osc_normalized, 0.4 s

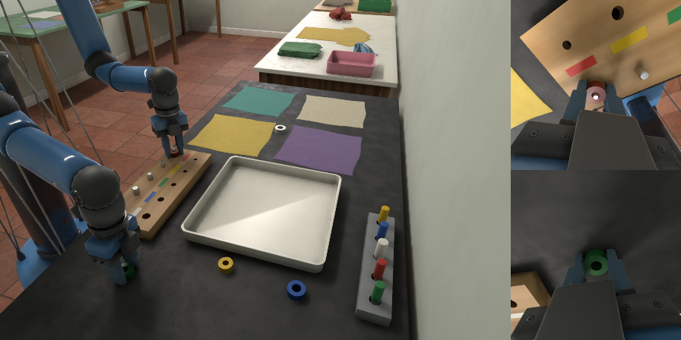R 595 -354 13, 0 1 -100, 0 -100 -1, 34. L 489 53 44, 0 0 -100, -64 -77 0, 29. Base. Camera 992 -705 594, -25 78 -58, 95 31 0

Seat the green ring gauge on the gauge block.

[0.000, 0.000, 0.000, 0.000, 0.000, 0.000, 0.36, 0.000, 0.000, 0.000, 0.000, 0.000, 0.000, 0.12, 0.000, 0.000, 0.000]
